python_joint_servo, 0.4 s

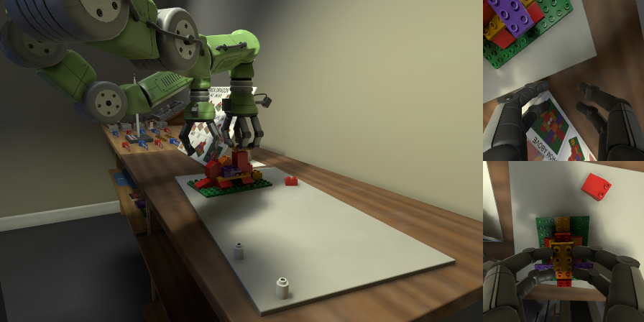R joints -43 28 40 32 137 123 -98, 492 181 854, 0 0 -100, 14 -99 0, 26, tips 18 -22 130, 18 20 130, -18 20 130, -18 -21 130. L joints 23 -14 46 83 115 154 66, 425 344 825, 0 0 -100, -90 44 0, 42, tips 18 29 147, 18 -29 146, -18 -29 146, -18 28 146. Torso joints 682. Base. Camera 174 -596 1018, 37 90 -23, 93 -38 0
right.servo_j([-0.744, 0.497, 0.693, 0.550, 2.393, 2.155, -1.716])
right.gripper.move(0.026)
right.move_thumb(0.018, -0.022, 0.130)
right.move_index(0.018, 0.020, 0.130)
right.move_middle(-0.018, 0.020, 0.130)
right.move_ring(-0.018, -0.021, 0.130)
left.servo_j([0.400, -0.238, 0.800, 1.446, 2.005, 2.685, 1.151])
left.gripper.move(0.042)
left.move_thumb(0.018, 0.029, 0.147)
left.move_index(0.018, -0.029, 0.146)
left.move_middle(-0.018, -0.029, 0.146)
left.move_ring(-0.018, 0.028, 0.146)
torso.move(0.682)
base.move(0.000, 0.000, 0.000)

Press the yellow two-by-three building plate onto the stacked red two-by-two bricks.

right.servo_j([-0.743, 0.494, 0.658, 0.558, 2.417, 2.113, -1.692])
right.gripper.move(0.011)
right.move_thumb(0.018, -0.010, 0.124)
right.move_index(0.018, 0.000, 0.118)
right.move_middle(-0.018, 0.000, 0.119)
right.move_ring(-0.018, 0.001, 0.117)
left.servo_j([0.400, -0.233, 0.797, 1.443, 2.006, 2.683, 1.152])
left.move_index(0.018, -0.029, 0.147)
